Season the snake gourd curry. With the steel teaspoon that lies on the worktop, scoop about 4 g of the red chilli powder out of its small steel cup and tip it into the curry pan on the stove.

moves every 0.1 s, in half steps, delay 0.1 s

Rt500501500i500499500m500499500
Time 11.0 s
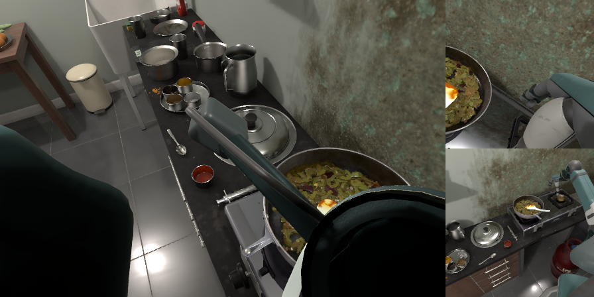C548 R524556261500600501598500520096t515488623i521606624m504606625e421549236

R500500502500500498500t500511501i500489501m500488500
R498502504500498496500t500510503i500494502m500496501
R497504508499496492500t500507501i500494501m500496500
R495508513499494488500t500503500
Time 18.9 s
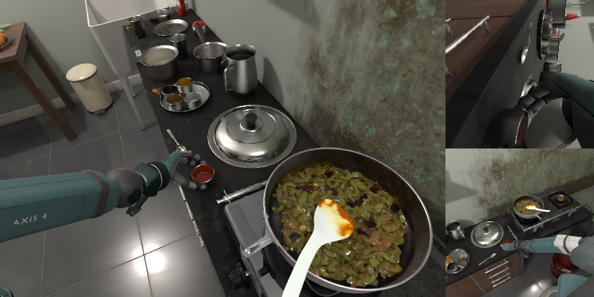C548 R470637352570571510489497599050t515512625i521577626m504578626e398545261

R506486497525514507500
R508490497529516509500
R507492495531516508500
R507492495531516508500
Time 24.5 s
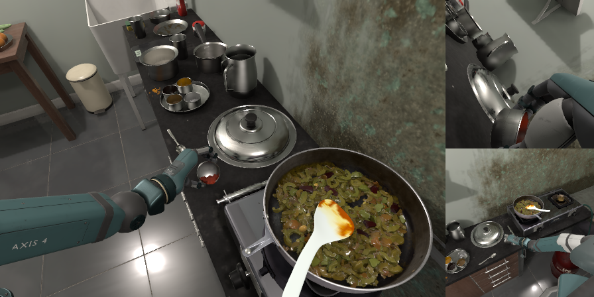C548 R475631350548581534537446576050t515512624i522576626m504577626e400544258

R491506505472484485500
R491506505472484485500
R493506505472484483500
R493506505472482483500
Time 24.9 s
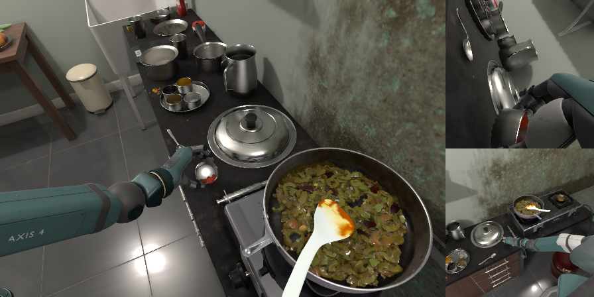C548 R473632351556580521520462590050t515512624i522576626m504577626e398544258

R490508503472482485500
R490508503474482485500
R490508503474482485500
R490508503474480485500
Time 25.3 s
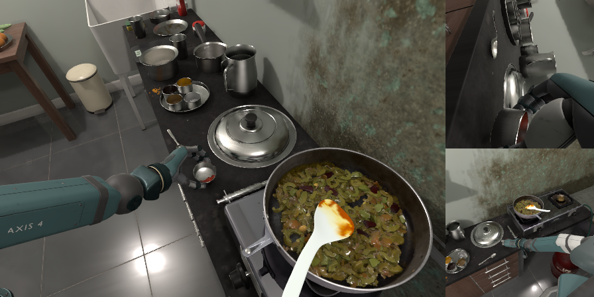C548 R472634351563576513504480598050t515512624i522576626m504577626e398544259

R492508503474480485500
R494510503478482486500
R494512503483486490500
R496508500489492495500
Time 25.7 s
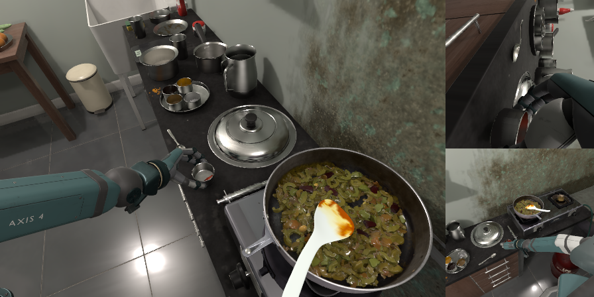C548 R470636352569572509490497599050t515512624i522576626m504577626e398545261

hold
hold
R498506500500498498500
R498514500498496498500
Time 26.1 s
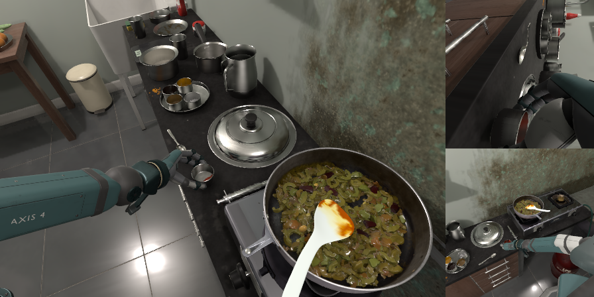C548 R470637352570571509488499599050t515512624i522576626m504577626e398545261

R498514500498498498500
R500508500
hold
hold
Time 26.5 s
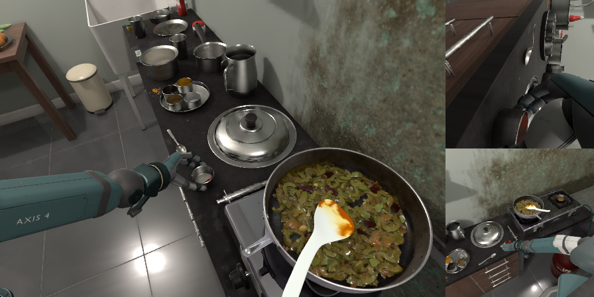C548 R470639352570571509487500599050t515512624i522576626m504577626e399546262

hold
Rt501521497i499487498m500493498
Rt500510500i499497500m500501500
Rt500497500i499510500m500510500
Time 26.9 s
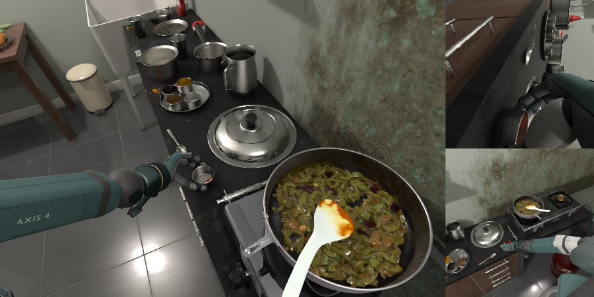C548 R470639352570571509487500599051t515512625i521577626m504578626e399545262

Rt500491500i500514500m500513500
Rt500489499i500514499m500512499
Ri500508499m500506499
Rt500497500i500502500m500502500
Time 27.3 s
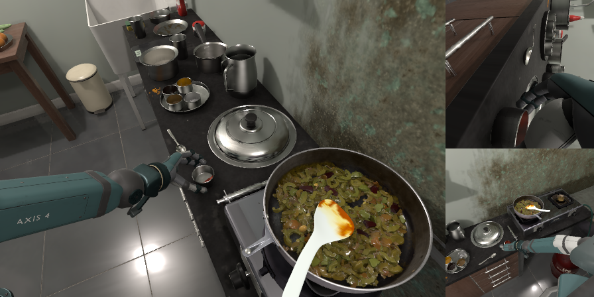C548 R470639352570571509487500599073t515503624i521591625m504591625e398545262

hold
hold
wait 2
R498492500t500502500m500499500
R494482499t500509500i500496500m500497499
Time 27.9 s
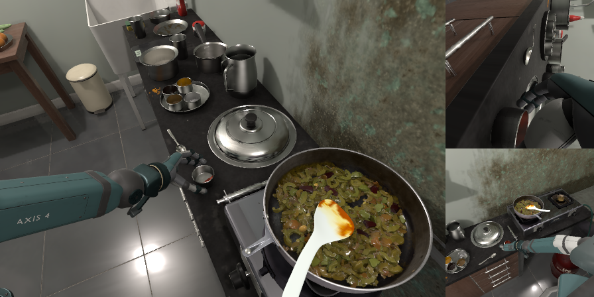C548 R470638352570571509487500599075t515502624i521592626m504592625e398545262

R492466499t500503500i500499500m500499500
R488454501500500502500t500510500i500494500m500496500
R485450512501502508500t500496500i500501500m500500501
R482454522504504514500m500501500
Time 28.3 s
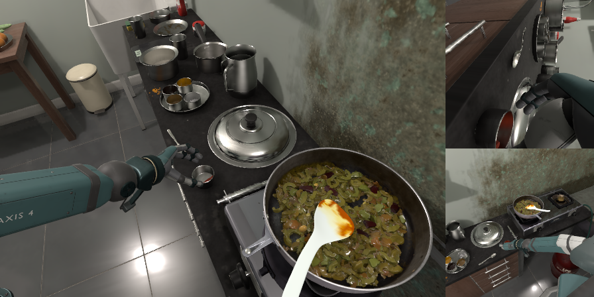C548 R468631352569572509487499599064t515509625i521588626m504589625e396543259

R482470534504508520500
R479486545505510526500
R476498551505514528500
R474502553505514530500
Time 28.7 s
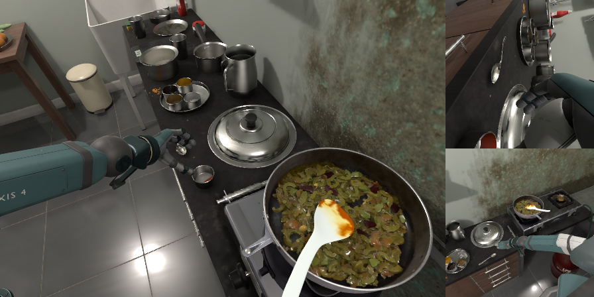C548 R463626360558581507494495600072t515504625i521590626m504591625e395543260

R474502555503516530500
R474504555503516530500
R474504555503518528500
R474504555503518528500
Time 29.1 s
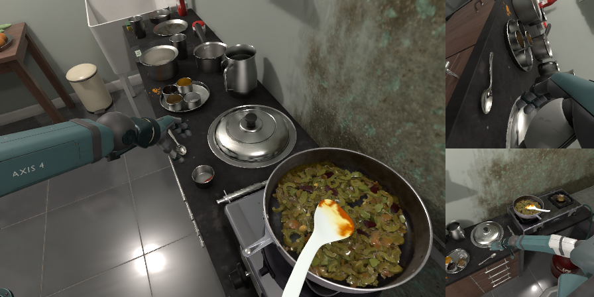C548 R458627371539592504508493599072t515503625i521590626m504591625e397548267

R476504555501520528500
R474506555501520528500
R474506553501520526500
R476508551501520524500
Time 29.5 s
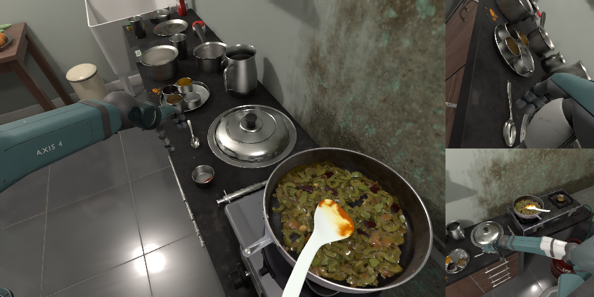C548 R451629384517598500526496597072t515503625i521590626m504591625e399557279

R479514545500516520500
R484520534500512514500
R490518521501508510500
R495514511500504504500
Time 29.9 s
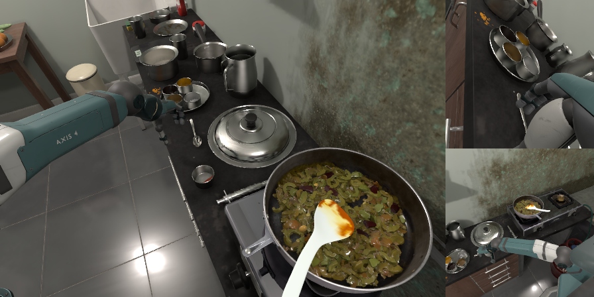C548 R448632391506600498535500594072t515503625i521590626m504591625e400563284

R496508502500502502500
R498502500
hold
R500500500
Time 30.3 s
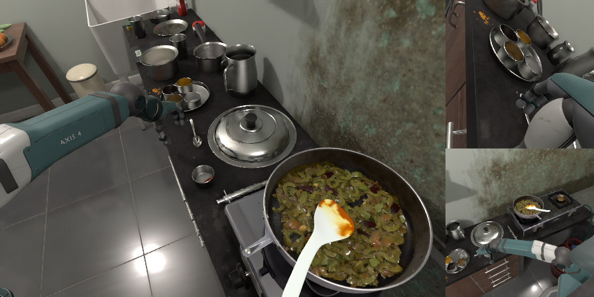C548 R447633392505600498536500593072t515503625i521590626m504591625e401565286

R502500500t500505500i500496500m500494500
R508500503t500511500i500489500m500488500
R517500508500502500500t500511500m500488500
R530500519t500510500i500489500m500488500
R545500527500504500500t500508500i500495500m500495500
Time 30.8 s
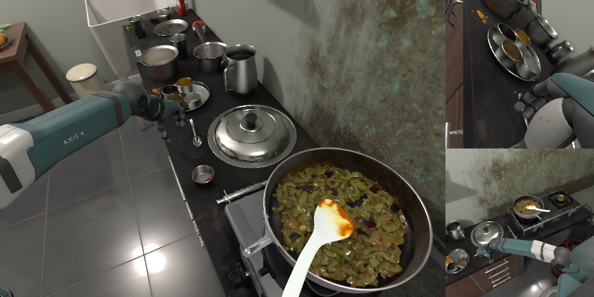C548 R449634393505600498537500593051t515513625i521580626m504579625e403569288

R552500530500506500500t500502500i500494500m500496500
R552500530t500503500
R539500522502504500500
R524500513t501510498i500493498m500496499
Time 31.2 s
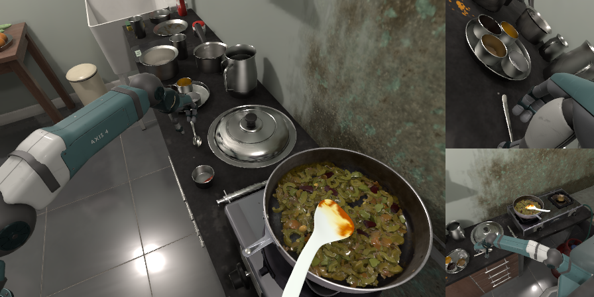C548 R460634400504600497540501592040t515518625i521573626m504574625e409584295

R513498505t500501500i500500499m500499500
Rt500499500i500502500
hold
R500498500m500501500
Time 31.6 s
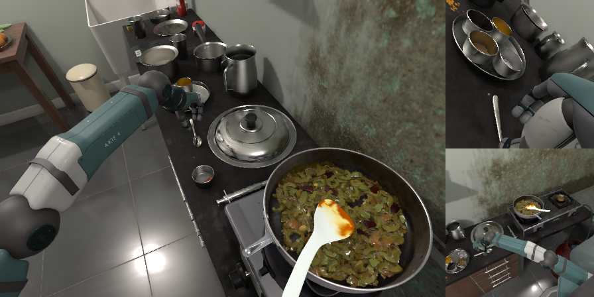C548 R462634401505600498541500591035t515522624i521572625m504572625e410588296

hold
hold
R500504500
R500510500
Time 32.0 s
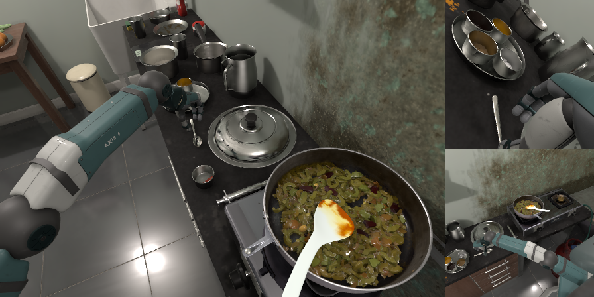C548 R462634401505600498541500591038t515520624i521573625m504573625e410588296

R500518500
R500522500
R500524500
R500522500
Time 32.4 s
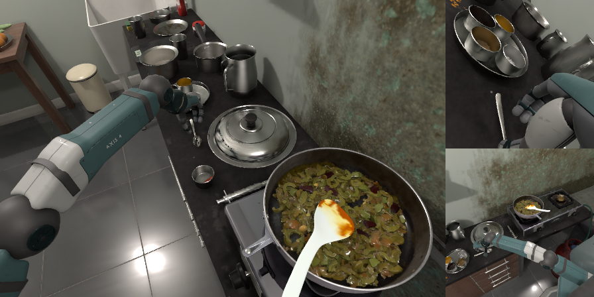C548 R462638401505600498541500591038t515520624i521573625m504573625e410588296

R500518500
R500516500
R500512500
R500508498
